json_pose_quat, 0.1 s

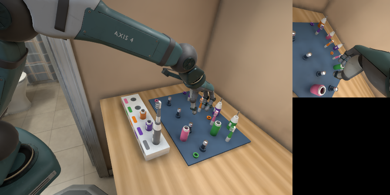R 506 -443 128, -11 -15 -98, 85 -52 -1, 35, tips 15 22 124, 22 72 126, 5 72 125. Base. Camera 53 -459 485, 70 38 -61, 49 -87 2
{"arm": {"position": [0.506, -0.443, 0.128], "rotation": [0.038, 0.869, 0.487, -0.082], "gripper": 0.035, "thumb": [0.015, 0.022, 0.124], "index": [0.022, 0.072, 0.126], "middle": [0.005, 0.072, 0.125]}, "base": [0.000, 0.000, 0.000]}

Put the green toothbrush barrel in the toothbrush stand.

{"arm": {"position": [0.518, -0.490, 0.121], "rotation": [0.043, 0.875, 0.475, -0.083], "gripper": 0.034}}
